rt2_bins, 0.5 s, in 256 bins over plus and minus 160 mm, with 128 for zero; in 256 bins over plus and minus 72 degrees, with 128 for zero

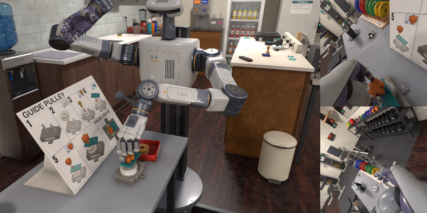R 536 -161 485, 76 62 -20, 52 -77 -38, 96, tips 15 -12 123, 21 106 124, 4 106 125, -13 107 122, -28 104 102. L 649 53 87, 0 0 -100, -99 14 0, 21, tips 15 -22 126, 14 -72 126, 6 -44 74, -10 -41 66, -21 -39 60. Camera 1271 385 553, -87 -31 -39, -33 94 0

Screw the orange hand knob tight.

0 128 128 128 128 128 128 0 128 128 128 128 128 128 128 128 128 128 128 128 128 128 128 128 128 127 128 128 71 249 131 105 117 132 151 117 128 128 124 128 128 124 129 128 125
